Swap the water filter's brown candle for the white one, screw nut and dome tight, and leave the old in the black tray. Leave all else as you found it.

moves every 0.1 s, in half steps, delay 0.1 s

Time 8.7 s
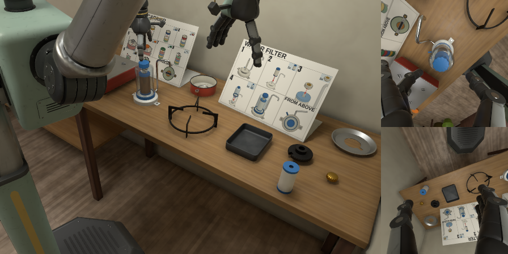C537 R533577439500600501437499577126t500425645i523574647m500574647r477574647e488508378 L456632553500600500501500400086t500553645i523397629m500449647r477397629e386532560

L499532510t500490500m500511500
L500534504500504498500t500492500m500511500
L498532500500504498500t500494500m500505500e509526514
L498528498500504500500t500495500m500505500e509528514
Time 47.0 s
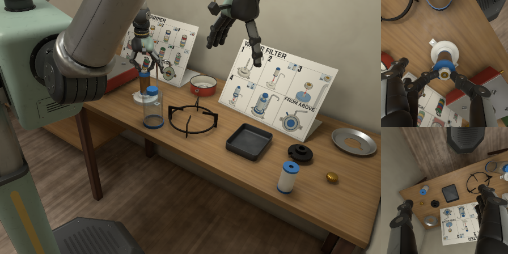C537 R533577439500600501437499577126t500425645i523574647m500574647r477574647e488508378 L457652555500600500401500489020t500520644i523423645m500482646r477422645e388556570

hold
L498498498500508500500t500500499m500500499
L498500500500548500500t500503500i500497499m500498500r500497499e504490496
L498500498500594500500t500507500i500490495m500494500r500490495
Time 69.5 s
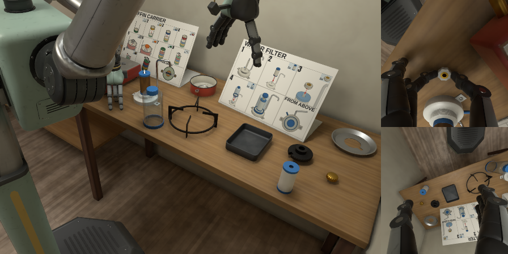C537 R533577439500600501437499577126t500425645i523574647m500574647r477574647e488508378 L425687550500600500491500600023t500521644i523422645m500480646r477422645e368577576

L498454498500506500500t500512500i500486492m500487500r500486492
L500426498500516500500t500513500i500486492m500487500r500486492
L502406496500526500500t500513501i500487491m500489501r500487491
L508392498500532500500t500510501i500488491m500492501r500489492e492444492
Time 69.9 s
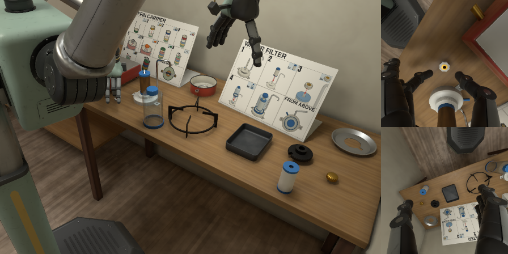C537 R533577439500600501437499577126t500425645i523574647m500574647r477574647e488508378 L425675550500600500500500600047t500532644i523409638m500467646r477408638e365573576

L516388501500534500500i500491493r500491493e499436490
L536392504500536500500e521424485
L554406505500536502500e545416480
L579436512502536502500i500499499e577428476
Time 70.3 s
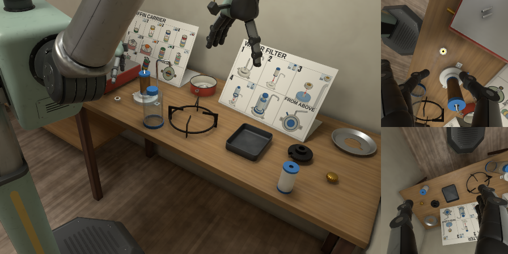C537 R533577439500600500437499577126t500425645i523574647m500574647r477574647e488508378 L431652551501600500526500596060t500540645i523398630m500462647r477399630e364559574

L597468515500534502500r500499499e593456479
L597498515500532500500e595484483
L585522514500530498500e583506488
L551542509502522498500e558528497
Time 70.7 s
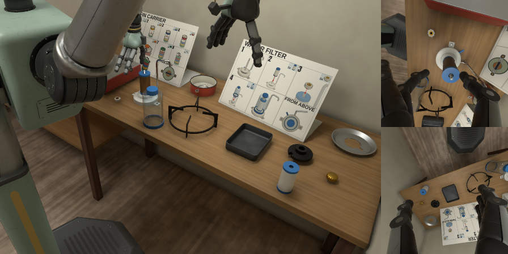C537 R533577439500600500437499577126t500425645i523574647m500574647r477574647e488508378 L451647554499600500550500587061t500540645i523398629m500461647r477398629e381548569

L520554503502512498500
L502550500
L498538500500502500500
L498522500
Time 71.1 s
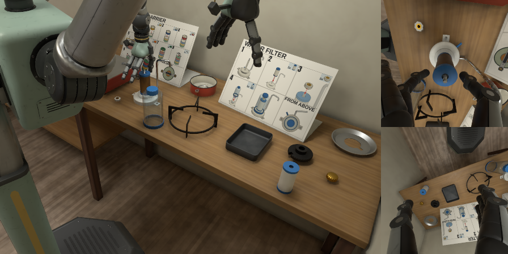C537 R533577439500600501437499577126t500425645i523574647m500574647r477574647e488508378 L456659555500600500557500582061t500540645i523398629m500461647r477397629e391555569

hold
hold
hold
hold
hold
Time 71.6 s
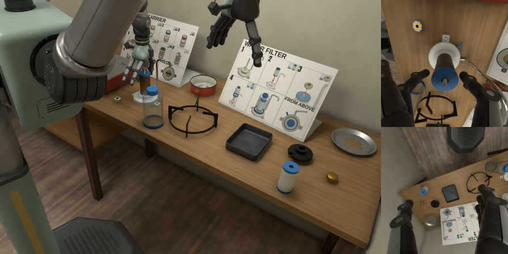C537 R533577439500600501437499577126t500425645i523574647m500574647r477574647e488508378 L456660555500600500557500582061t500540645i523398629m500461647r477397629e391556569

Lt500497500m500504500
Lt500493500m500507500
L500500498t500490500m500510500
L500500498500498498500
Lt500490498i500502502m500515497r500502502
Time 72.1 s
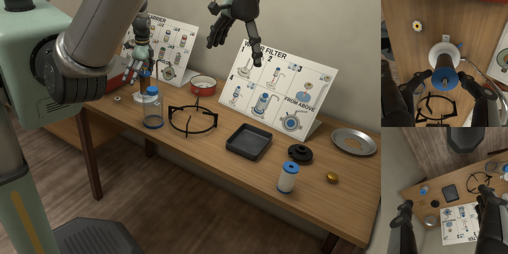C537 R533577439500600501437499577126t500425645i523574647m500574647r477574647e488508378 L457660555500600500557500582047t500534645i523398629m500469647r477397629e391556569

Lt500478493i500506505m500532487r500505504
Lt500466486m500548474r500506505
Lt500464484i500506505m500550471r500506505
Lt500463484i500506505m500551471r500506505
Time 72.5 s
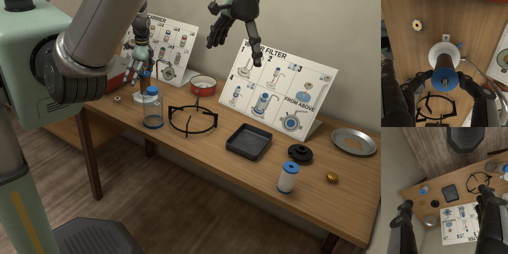C537 R533577439500600501437499577126t500425645i523574647m500574647r477574647e488508378 L457660555500600500556500583041t500530645i523403634m500472646r477402633e391556570

L498492498t500464484i500507505r500507505
L498468498i500506504r500507505
L498438498500498500500i500504503r500507504
L498406498500486500500i500505503r500507504
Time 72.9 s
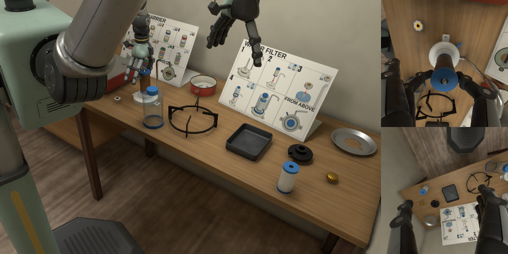C537 R533577439500600500437499577126t500425645i523574647m500574647r477574647e488508378 L456656555500600500556500583040t500530644i523410639m500472646r477410639e390555570

L498386498500476500500r500507504e483444483
L498384498500470500500i500502501r500507504e485428473
L500390500500468500500i500502501r500506503e488422467
L509412516500470500500e498436468
